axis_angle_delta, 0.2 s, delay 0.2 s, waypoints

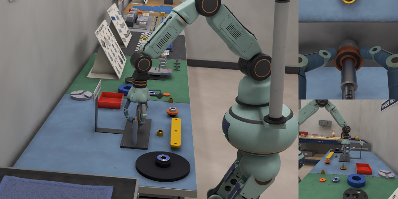R 474 189 924, 1 0 -100, 49 87 1, 42, tips 0 -29 146, 26 15 146, -25 14 146. Base. Camera 353 1841 1648, 4 -93 -36, -100 -7 6

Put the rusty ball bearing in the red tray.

position: 0.0 0.0 5.1; rotation: 0.37 -0.80 -0.48 0.3; gripper: 2.7; thumb: 0.0 0.9 -0.3; index: -1.4 -0.7 -0.6; middle: 1.3 -0.7 -0.6
base: 0.0 0.0 0.0
